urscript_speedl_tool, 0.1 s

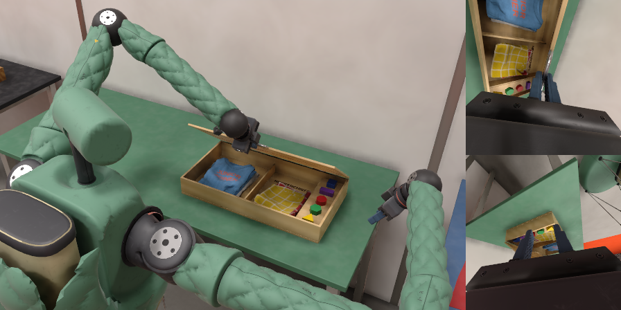R 434 962 1087, -37 85 37, -70 0 -72, 40. L 72 880 1367, 34 73 60, 36 -68 64, 8. Base. Camera 1172, 0 56 83, 100 0 0

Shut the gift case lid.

speedl(in_tool([0.000, 0.000, 0.000, 0.00, 0.00, 0.00]), a=5) # right
rq_move(161) # right
speedl(in_tool([0.006, -0.127, 0.016, -0.13, 0.00, 0.00]), a=5) # left
rq_move(241) # left
set_base([0.000, 0.000, 0.00])
